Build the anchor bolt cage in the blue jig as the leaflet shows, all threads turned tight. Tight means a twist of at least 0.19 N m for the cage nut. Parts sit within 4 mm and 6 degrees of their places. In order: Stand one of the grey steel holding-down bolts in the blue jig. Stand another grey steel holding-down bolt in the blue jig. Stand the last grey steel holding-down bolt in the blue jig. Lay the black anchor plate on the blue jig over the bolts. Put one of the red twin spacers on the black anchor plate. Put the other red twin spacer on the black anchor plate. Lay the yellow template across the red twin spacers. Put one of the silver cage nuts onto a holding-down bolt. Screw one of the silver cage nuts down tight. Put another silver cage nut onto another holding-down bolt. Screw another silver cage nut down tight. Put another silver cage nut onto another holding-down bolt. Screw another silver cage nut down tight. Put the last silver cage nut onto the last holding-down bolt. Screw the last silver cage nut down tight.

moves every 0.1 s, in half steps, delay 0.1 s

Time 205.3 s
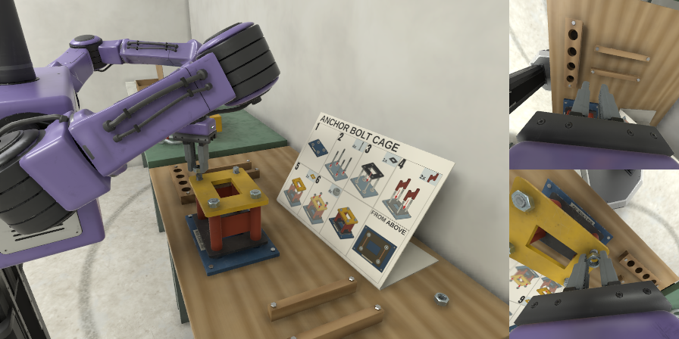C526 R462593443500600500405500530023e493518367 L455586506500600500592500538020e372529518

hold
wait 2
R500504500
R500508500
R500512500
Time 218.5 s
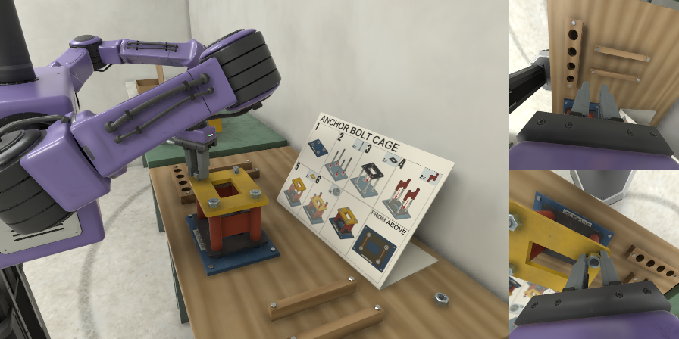C526 R462597442500600500423500564025e494520368 L455586506500600500592500538020e372529518

R500500500500662500500
R500500500500666500500
R500500500500666500500
R500500498500666500500
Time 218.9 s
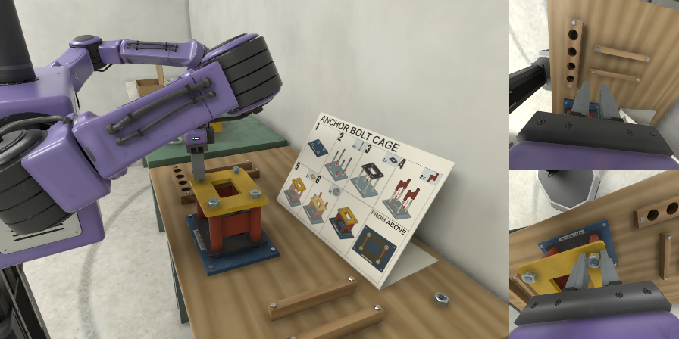C526 R462597443500600500487500599025e494521368 L455586506500600500592500538020e372529518

R500500498502666500500
R500500498502666500500
R500500498502666500500
R500500498500666500500
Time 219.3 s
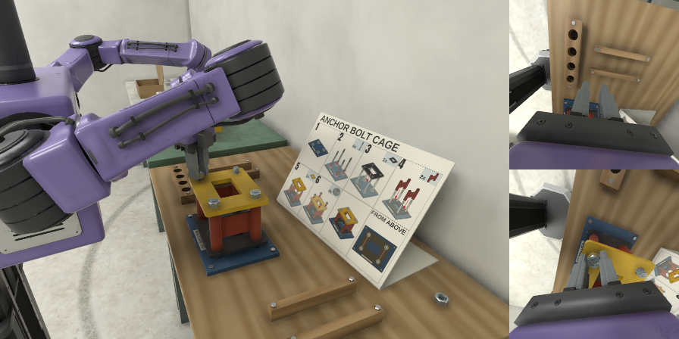C526 R462597443500600500577500564023e495524368 L455586506500600500592500538020e372529518

R500500498500666500500
R500500498500666500500
R500500498500666500500
R500500498500666500500
